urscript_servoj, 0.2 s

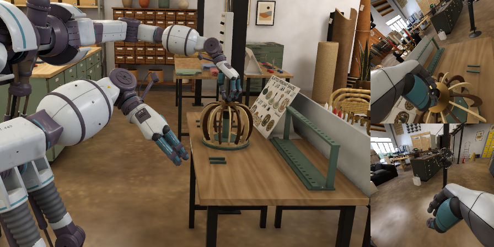R joints 61 55 -59 137 18 -104 136, 607 -224 1063, 53 25 -81, 44 -90 0, 15, tips 21 40 154, 33 75 155, 9 75 155. L joints 112 84 -105 90 109 -48 -31, 650 600 1052, 0 1 -100, -87 49 0, 19, tips 21 -37 153, 33 -77 154, 9 -77 154. Torso joints 531. Base. Camera 827 -1150 1437, -20 94 -29, 98 22 2
servoj([1.0640, 0.9682, -1.0216, 2.3880, 0.3076, -1.8196, 2.3764]) # right
rq_move(223) # right
set_thumb([0.021, 0.040, 0.154]) # right
set_index([0.033, 0.075, 0.155]) # right
set_middle([0.009, 0.075, 0.155]) # right
servoj([1.9469, 1.4609, -1.8412, 1.5700, 1.8962, -0.8330, -0.5475]) # left
rq_move(213) # left
set_thumb([0.021, -0.037, 0.153]) # left
set_index([0.033, -0.077, 0.154]) # left
set_middle([0.009, -0.077, 0.154]) # left
set_torso([0.531])
set_base([0.000, 0.000, 0.0000])

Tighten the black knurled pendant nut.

servoj([1.0641, 0.9692, -1.0206, 2.3879, 0.3086, -1.8182, 2.3762]) # right
rq_move(224) # right
set_thumb([0.021, 0.040, 0.153]) # right
servoj([1.9362, 1.4012, -1.8378, 1.4434, 2.1396, -0.9846, -0.9801]) # left
rq_move(245) # left
set_thumb([0.023, -0.047, 0.151]) # left
set_index([0.033, -0.072, 0.153]) # left
set_middle([0.009, -0.073, 0.152]) # left
